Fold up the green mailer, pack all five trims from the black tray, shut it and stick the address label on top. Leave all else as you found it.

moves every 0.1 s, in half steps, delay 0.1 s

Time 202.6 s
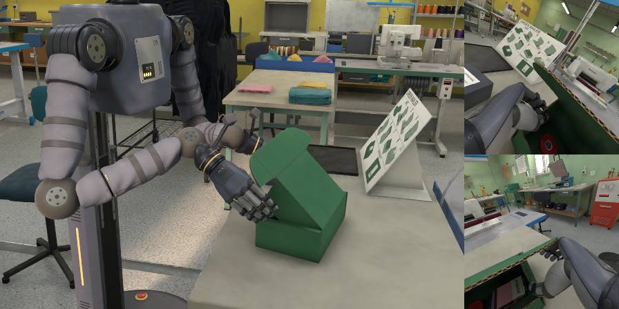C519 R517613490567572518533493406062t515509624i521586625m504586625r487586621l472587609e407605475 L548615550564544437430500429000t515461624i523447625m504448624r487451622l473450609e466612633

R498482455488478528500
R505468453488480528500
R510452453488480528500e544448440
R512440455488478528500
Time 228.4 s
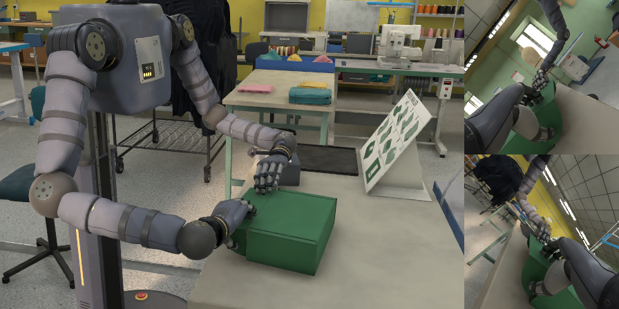C519 R502631491539574554514437576062t515509625i521587626m504586626r487581621l473583609e409598464 L521631542493575434541563566062t515492625i521414626m504415625r488415622l473412610e482604643

R506510497492500480500t500498500i500498500m500497500 L506508497493500479500l500500499
R507512496492500483500 L507510496493498482500i500504500l500501500
R507510496494500491500t501500499
R507510499497502497500t500498499i500498500m500500499r500508500l500508500 Li500506500
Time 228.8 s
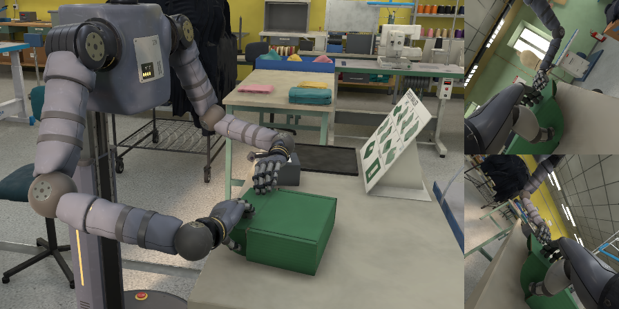C519 R503632491549571551504440580066t515508625i521590625m504587626r487580621l473582609e408600466 L522632541503570429549561562063t515491624i521412625m504414625r488415622l472412609e480605642

Ri500497500 L504508496501500499500
Ri501496500 Li501507500
Rm500499500r500502500 Li501508500
R504506499499500504500i500494501 L504506499504498501500
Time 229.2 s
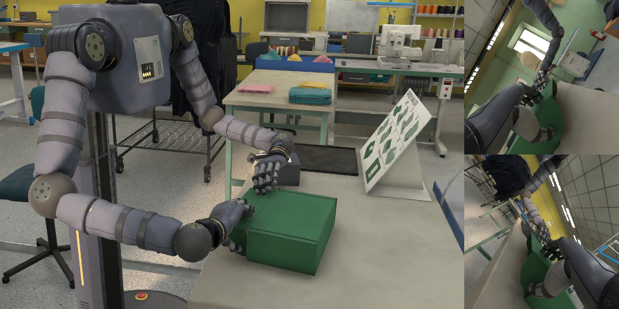C519 R503632491550570551504440580068t515506624i521591625m504588625r487588621l473590609e408600466 L522632541503570429550561562063t515491624i521412625m504414625r488415622l472412609e480605642

R500500497503500514500i500493501m500499501 L503500500508500511500t499500500i500508500
R497492497505502523500 L499494501510500521500i499509500
R497488497507502524500i500493501 L497490503510500524500
R496488499507500521500i500494501 L497488503510500521500
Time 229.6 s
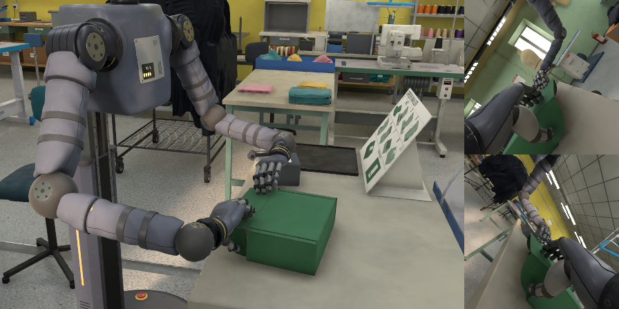C519 R502631491544573553510438578067t515506624i521588625m504587625r487588621l473590609e408599465 L522631541497573432545562564061t515492624i521415625m504415625r488415622l472412609e481605643

R496488501505500517500 L497488503508500517500
R499492501504500513500t500501501i500498500 L499494501506500511500i500501500
R501498501501500504500i500501500 L499500499501500504500i500496500
R503504503t501502501i500504499 L500504497499500499500t501500501i500494500
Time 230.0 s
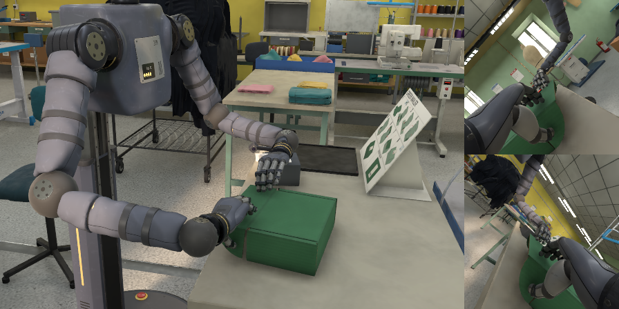C519 R501629491534576556519437575065t515505624i521583626m504587626r487588621l473590609e409598463 L521629542488576436536563568059t514492624i521421625m504415625r488415622l472412609e484603643

R501506504499500496500 L499506496499500496500
R501508504499500496500 L499506496499500496500
R500506503 L499506499
Ri500501500 L499504499
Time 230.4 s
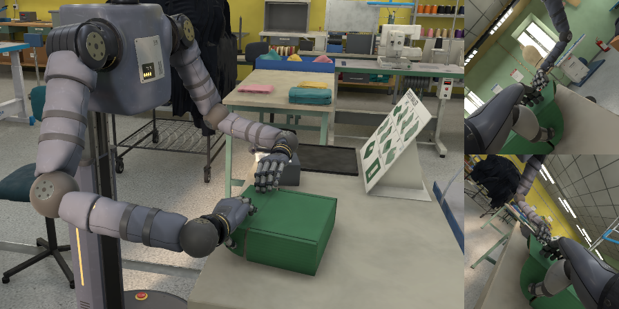C519 R502630491535576555517437575066t515506625i521587625m504587626r487588621l473590609e410598464 L521630541489576436538563568062t515492625i521415625m504415625r488415622l472412609e483604642

Rt500501499
hold
Lt500499499
hold
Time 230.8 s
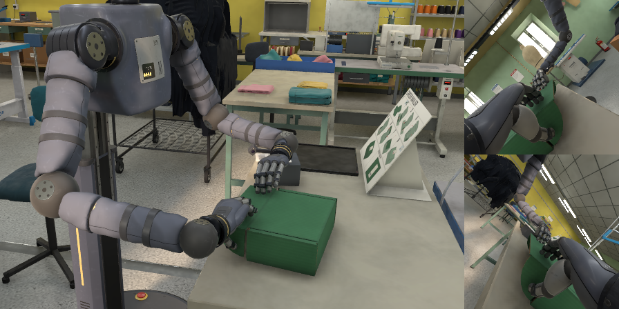C519 R502630491535575555517437575066t515506624i521588625m504587626r487588621l473590609e409598464 L521630541489576435538563568062t515492625i521415625m504415625r488415622l472412609e483604642

hold
R501502501499500499500i499499500 L500502500499500499500
R501506501499500496500 L500504497499500496500
R501506501499500496500 L500506497499500496500
R501506501499500496500 L500506497499500496500i501500501
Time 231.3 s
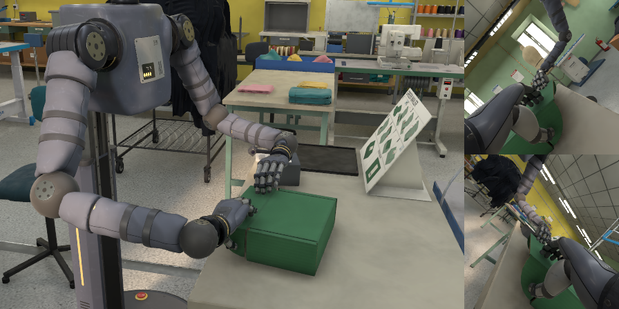C519 R502631492536575555516437576066t515507624i521588625m504587626r487588621l473590609e409598464 L521631541490575435539563567062t515492624i521415625m504415625r488415622l472412609e483604642

Lt501499500
R501504501499500499500t500500501 L500504497
R503504503 L500504497499500499500i500501500
R503502503499500499500i501499501 Lt501499501
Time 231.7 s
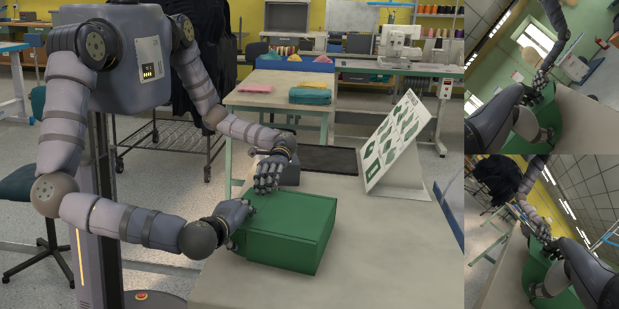C519 R502631492538575554515437576066t515506624i520588625m504588626r487588621l473590609e409599465 L521631541492575434540563567062t515492624i522414626m504415625r488415622l472412609e482604642

R503502503t501501500m500500499 L499504496501500499500
Li500502500
R501504504
Ri500498499
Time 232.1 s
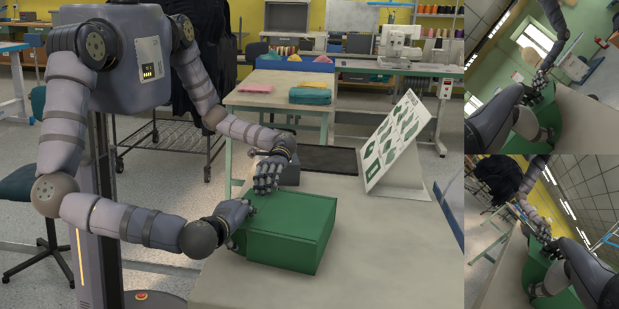C519 R502632492539575554514437577067t515506625i521588626m504587625r487588621l473590609e409599465 L521632540492575434541563566062t515492625i521414626m504415625r488415622l472412609e482605641

R501502501
Rm500500501 Li499501500
hold
Rt500502500
R500502500
R500502500499500499500 L501502499t500499499i500502499
L503502500499500499500
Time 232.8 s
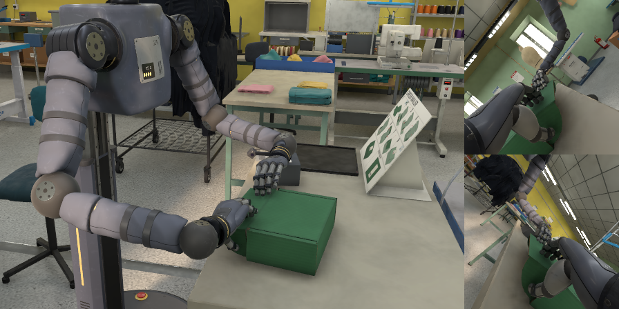C519 R502632492539575554514437577067t515506624i521588625m504588626r487588621l473590609e409599465 L521632540492575434541563566062t515492625i521414626m504414625r488415622l472412609e482605641

Rm500499500
Ri499498501 L500502500i500502500
L500502500501498499500m499501500
Rm500498499
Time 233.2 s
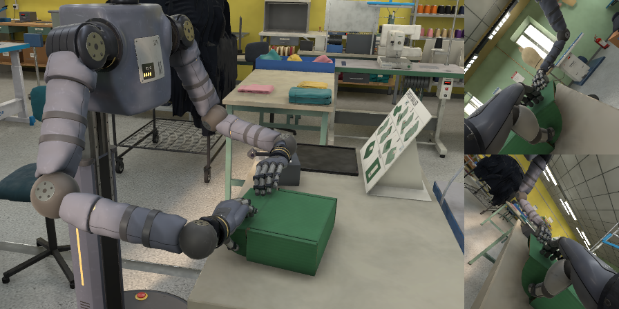C519 R502632492539575554514438577067t515506624i521588625m504588626r487588621l473590609e409599465 L521632540493574433541563566062t515492624i521414625m504414625r488415622l472412609e482605641

Ri500497500 Li500502501
R501502501500500500500 Lm500501500
R503504500500500497500
Ri501497500 L503502500500500497500i500503500
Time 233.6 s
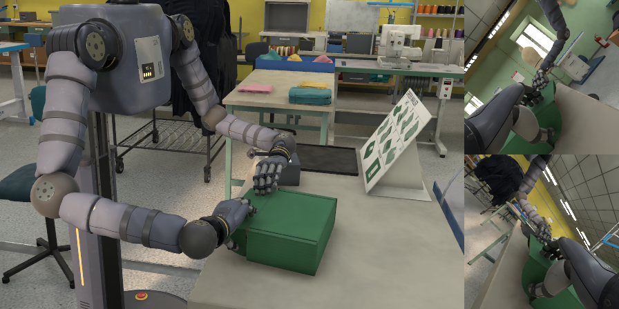C519 R502632492539574554513437577066t515506624i520587625m504587625r487588621l473590609e409599465 L521632540494574434541563566063t515492624i521414625m503414625r488415622l472412609e482605642

R501504499497500497500t500502500 L503502500499500496500t500499501m501502500
R501504499496500496500 L503504500499500496500
R501504499499500496500t500502500m500499501 L503504500499500496500
R503504497499500496500 L503504500499500496500
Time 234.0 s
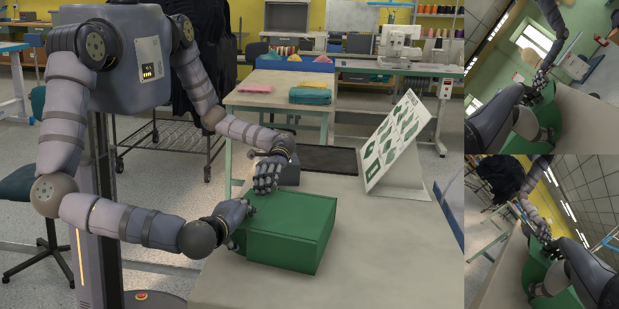C519 R502632492542574553511438578066t515506624i521588625m504587625r487588621l473590609e409599465 L521632541495574433543562565062t515492625i521414625m504414625r488415622l472412609e481605642

Li500504500
Lm500502499
Rm500499500
Ri500495500
Lm500502500
R501502499500502506500t499501500 L503502500503500503500i500505500
R499502499503502509500 L503500500504500507500t499499499
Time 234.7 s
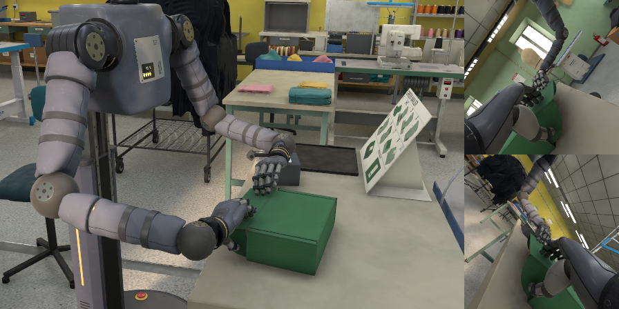C519 R503632492543573553510438578066t516507624i521588625m504588625r487588621l473590609e409599466 L521632541496573432544562565062t515491625i521414625m504415625r488415622l472412609e481605642

R500500497501500507500 L503500503
R500500497500500506500i500495501 L503500503503500503500i500505500
R499500499500500503500 L500500503503500503500
R499502499t501500500 Lt500501500
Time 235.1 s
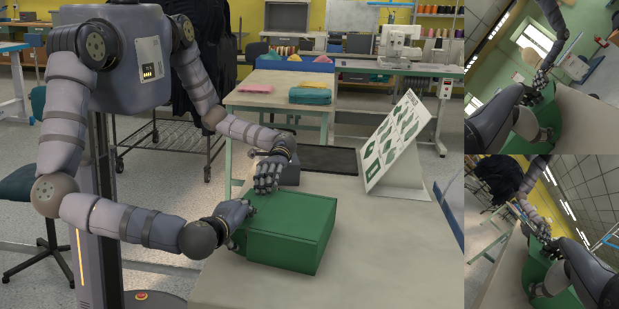C519 R502632491539575554514437577066t514507624i521587625m504588625r487588621l473590609e409599465 L521632541493574433541563566061t515491624i521415625m504415625r488415622l472412609e482605642

R500502497499500499500 L501502501499500499500
R501502499499500496500 L503502500499500496500
Rt500499500i499495500 L503502500
hold
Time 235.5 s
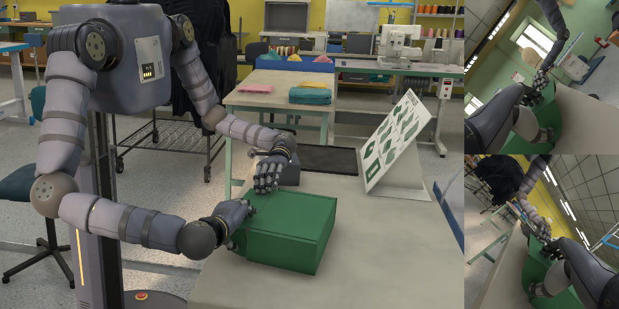C519 R502632491540574554513437577065t515507624i521587626m504587625r487588621l473590609e409599465 L521632541494574433542563566061t514491624i521415625m504415625r488415622l472412609e482605642

Ri500495499 Lm500500501
R501502499m500501500
Li500503501
R503502497497500497500i500496500 L503504500500500497500
R503504497496500493500 L504504499497500491500
R504506496494500489500 L503506497496500487500
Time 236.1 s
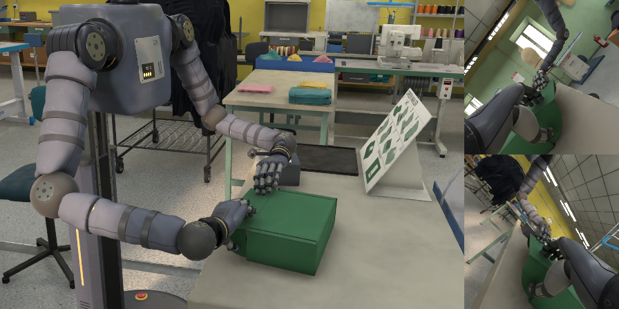C519 R502632491541574553512438577066t515506624i521587625m504588625r487588621l473590609e409599465 L522632541495574433543562566062t514491624i521415626m504415626r488415622l472412609e482605642

R504506496494500486500i500496500 L506506497496498487500i500504499
R504506496494500486500m500499500 L506506497496498487500m500500499
R506506497496500487500 L506508497496500487500
R506506497497500491500 L506506497497500489500
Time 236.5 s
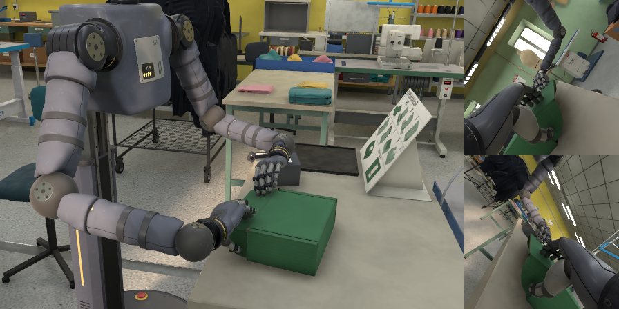C519 R503632491548572551506440579067t515506624i521588625m504588625r487588621l473590609e408600466 L522632541502572430548561563062t514491624i521415625m504415626r488415622l472412609e480605642

R504504499497502497500i500496501
L504504499i499504500
R503504497
hold
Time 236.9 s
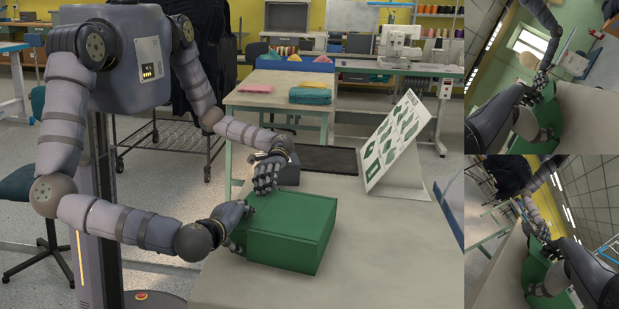C519 R503632491551570550504440580066t515506624i521588625m504587625r487588621l473590609e408600467 L523632541505570429551559562062t514491624i521414625m504415625r488415622l472412609e479606642

R504504499497500497500i500495500 L504504499501498499500
R506508497493500487500e497500500 L507508499496498487500
R509510497490500479500e493502504 L509510497492500477500i500504501e496500504
R506508497493502484500 L507508496495500483500e515488519
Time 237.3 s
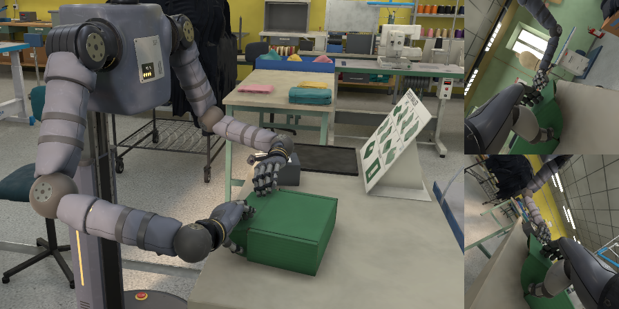C519 R504633490554569549501442581067t515506624i521588625m504587625r487588621l473590609e408600467 L523633541508569428553558561062t514491624i521414625m504414625r488415622l472412609e479606642

R504506499497502494500 Li500505501e534476531
Le542468534
Ri500495500 Le544464533
Li501505500e544464527
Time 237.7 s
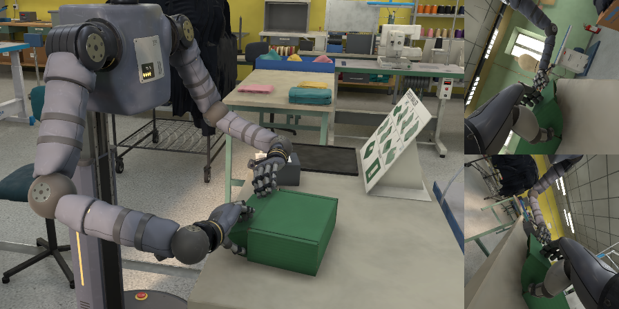C519 R504633490559566547497444583066t515506624i521588625m504587625r487588621l473590609e407601468 L524633540512566426558556559062t514491624i520414626m504415625r488415622l472412609e484601647

Le542464523
Le541464519
R503500497497502503500t500505500i500497500r500495500l500496500 L503500500501496501500t501494501i500501500m500505501r500505500l500506500e534466520
R499484496491506514500t500512500i500499500r500488500l500489500 L500486506504484507500i500499500e515470533
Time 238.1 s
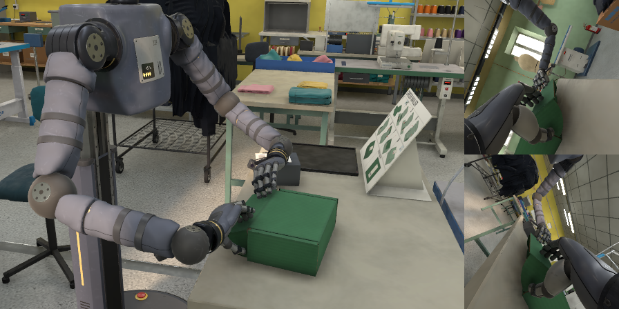C519 R504633490559566547497444583066t515506624i521587625m504587625r487588621l473590609e407601468 L524633540512566426558556559062t514491624i521414626m504415625r488415622l472412609e494594652

R496468496486510525500t500512500r500488500l500489500 L496470510507474513500i500498500m500501500r500505500l500505500
R497460497483512528500t500501500i500497500m500499500r500498500l500499500 L489462508506470514500t500496500m500498500r500505500l500505500
R504462501484512527500t500503499i500492500m500495499r500502500l500502500 L484464504506468514500t500497500r500505500l500506500
R516468504484512527500t500504499i500492500m500494499r500501500l499500500 L483470500504468516500t500497500i500499500r500505500
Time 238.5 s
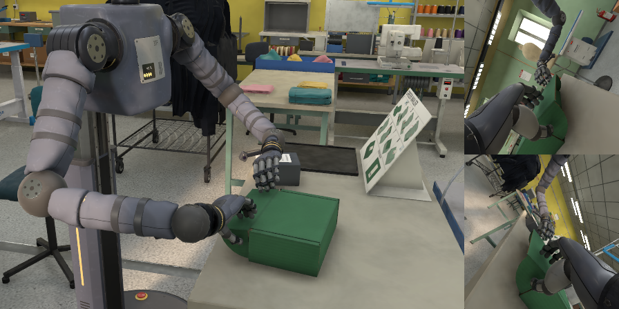C519 R503628489550579537511452587055t515516624i521587625m504587625r487577622l473580609e404597462 L523628542519570431542558570056t515485625i521413626m504417625r488420622l472419609e495588660

R524472504484512527500t500503500i500496500m500497500r500496500l500497500 L483474494504468516500t500496500r500505500l500505500
R530476505486512528500t500502500i500495500m500496500r500495500l500496500 L482476490504468516500t500496500i500499500r500505500l500506500
R532476507486512528500t500498500i500495500m500496500l500497500 L482474490504468516500t500499500m500501500r500494500l501492500
R532476507484512530500t500499500m500495500 L482476493504468516500t501493499i500503500m500503499
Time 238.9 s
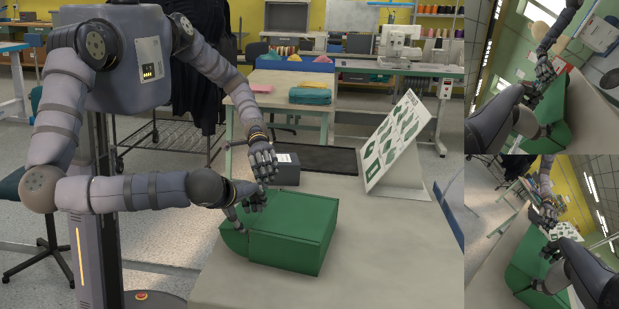C519 R507622490534591523528467590049t515517624i521579625m504582625r487576622l472579609e409591456 L519622541526575439517559579054t515483625i521412626m504415626r488427622l472426609e502577665

R531478506484512530500m500496500 L483482494506468514500t501493498i500505500m500504499r500493500l501491500
R531478509484512527500i500501500m500499500 L482488493507470516500t501492498m500504499r500498500l500499500
R535480516484512527500t500506500i500498500 L482490490507470516500t500499500m500504500r500505500l500504500
R546486527486512525500t500503500i500499500m500498500 L482492487506468514500t499500501i500504499m500504500
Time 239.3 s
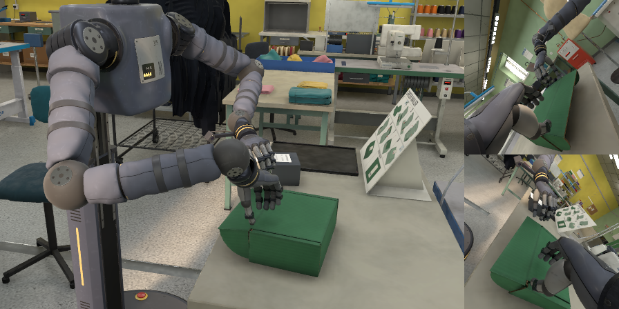C519 R514618491515598509541486590045t515516624i521575625m504577625r487575622l472577609e423587453 L516617540531580449490556582043t516475623i521416626m504419625r488420622l473417609e513567660

R556494543488510520500t500505500i500497500m500499500 L482496484506468514500m500504500r500505500l500504500
R562506560494506511500t500499500i501500500m500497500 L483502483507468516500i500505500m500504501r500505500l500504500
R562514571t500504500i500498500m500500501 L485504481506468514500t500498500i500505500m500504500r500505500l500504500
R559518571t500499500i500501500m500499500 L483506480506468514500t500497500i500505500m500505500r500505500l500504500
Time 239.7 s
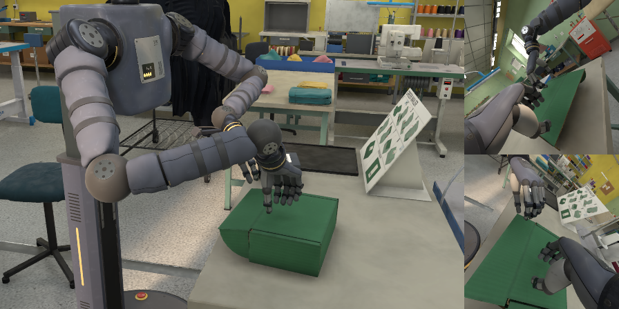C519 R525617499500600500549500587039t515521624i521573625m504576625r487575622l472577609e442586459 L512617537532586461464550579039t515475624i521420625m504424625r488426622l473423609e516572650

R552520564 L483510477504468516500i500505500m500505500r500506500l500505500
R532524541m500499500 L482510476504470516500t500497500i500504500m500505500r500506500e479554442
R515528521 L483514477506470514500t500497500i500504500m500505500r500506500l500505500e447580454
R504530510 L486524480506472511500t500497500i500504500m500505500r500506500l500505500e434580464
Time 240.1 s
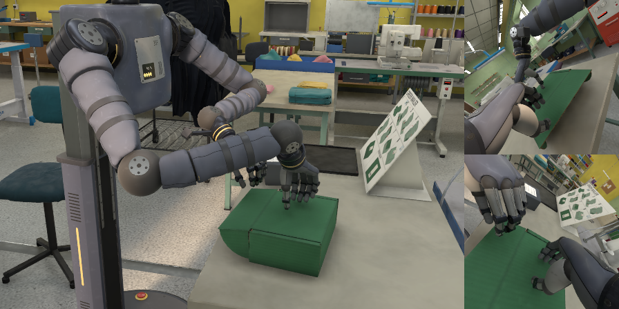C519 R537622513499600500549500587040t515520624i521574625m504575625r487575622l472577609e453588470 L508619532529592472438540567029t515472624i521427625m504430625r488434622l473429609e510587635

R500528506 L490536484503478509500t500497500i500504500m500505500r500506500l500505500e451554470
R499530504 L500544492499488501500t500497500i500504500m500505500r500506500l500505500
L510552496494496494500t500497500i500504500m500505500r500506500l500505500
Rt500503501i501503501 L518552496490500487500t500496500i500504500m500505500r500506500l500505500
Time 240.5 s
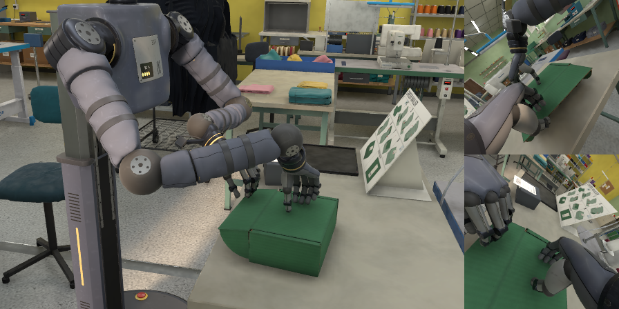C519 R537623514501600500549500587041t515517624i521572625m504573625r487575622l472577609e454588470 L505626530528593477428536559021t515469624i521431625m504436625r488440622l472434609e503594632

Rm500502501 L523550495486500483500t500496500i500504500m500504500r500506500l500505500
Rt500505501m500503501 L530550493485500481500t500496500i500504500m500504501r500505500l500505500
R497530500501498501500i500505501 L538546490486500483500t500496500i500504500m500503501l500505500
Rt500505500 L540534489489500486500t500496500i500504500m500503501l500506500
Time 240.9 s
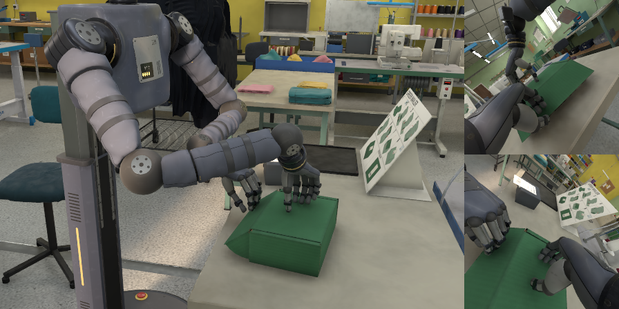C519 R537623514501600499549500587041t515517625i521572625m504573625r487575622l472577609e454588471 L509635528539586468433551554011t515465624i521436625m504442624r488448622l472440609e499597634

Rt500505500 L540526489492500489500t500496500i500504500m500503501l500505500
Rt501506500i501506501m500502501 L538518490494500494500t500496500i500503501m500502502
L538514490497500497500t499495500i500503501m500502502r499498501
L541510490499500499500i500504500
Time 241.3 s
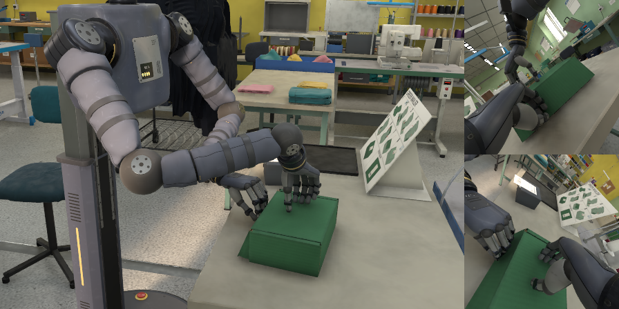C519 R537623514501600499549500587041t514517625i520573625m504574625r487575622l472577609e454588470 L515639525547580462438560550000t516460624i521441625m505450624r488452621l472446609e497598633

Rt502506499m500502500 L540510492i500506500
Rt503507499i501505501 L531508495499500501500i500506500
Rm500501500 Lt500497499i500502500
Lt500494498i500501499m500498501
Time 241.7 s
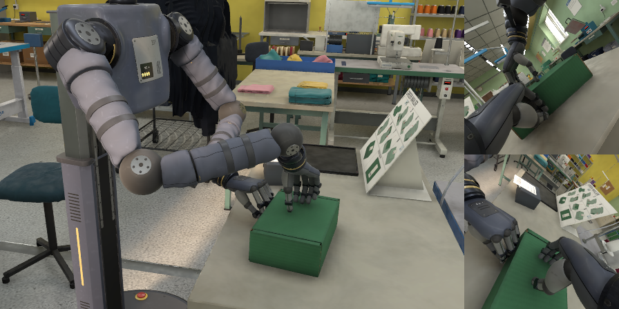C519 R537623514502600499549500587041t513519624i521575625m504576625r487575622l472577609e454588470 L519640524548579461439562549000t515459625i521446626m505453624r488455620l472447609e498598632

Lt500495499
Rt504505500m500499500 Lt500494498i500501499
Lt500494498i500502499
Rt505505500
Rm500499500 L516504499501500501500
Ri502503501 L498496510503490503500t500499499i500499500m499494501r500495501l500497500
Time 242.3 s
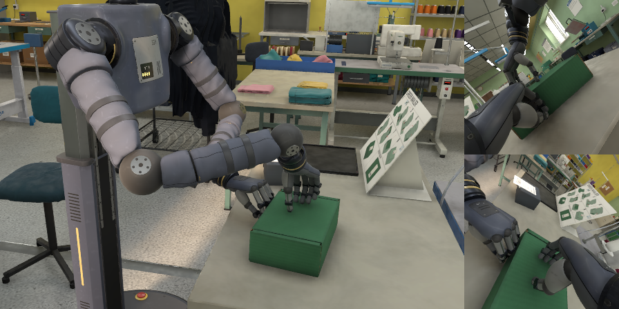C519 R537623514502600500549499587041t513519624i521575626m504575625r487575622l472577609e454588470 L519640524548579461439562549000t516458625i521446625m505453624r488454620l472447609e498598632

R496528501t505502500i502506500m500503500r500503500l500503500 L479486524503478506500t499508500i500493500m499490501r499485502l500494500
R493508493t505499500i501509500m500505500r500505500l500505500 L467482541501472501500t499515500i500489500m500486501r500485501l500487500e470518504
R489486483500502503500t503506500i500498500m500496500r500496500l500497500 L468484556500468497500i500489500m500489500r500490500e466518508
R493470456t499505500i499495500m500495500r500495500l500496500 L475484563499466493500m500490500r500491500
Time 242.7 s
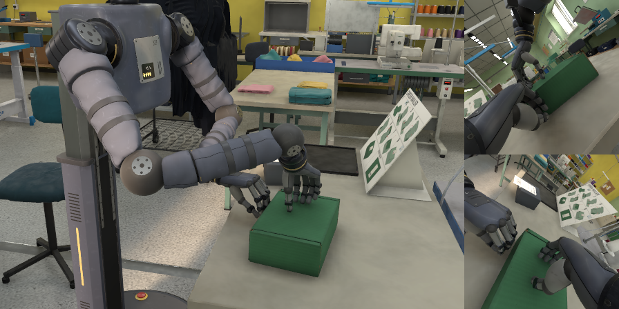C519 R537623513500600500548500588042t517520624i522578626m504577625r487577622l472580609e454587470 L515637530552580470431560541006t515463624i521441625m504443625r488442621l472441609e494601632

R496464425t497504500i499489500 L478484566499466490500t500504500l500495500
R497470405m500496500r500496500l500496500 L478488566499466487500m500497500
R500476397t499503499i499497499m500498499l500496500 L480490568499466487500
R502478394t499500500i500499500m500497500l500498500 L480488568497466489500e450518518
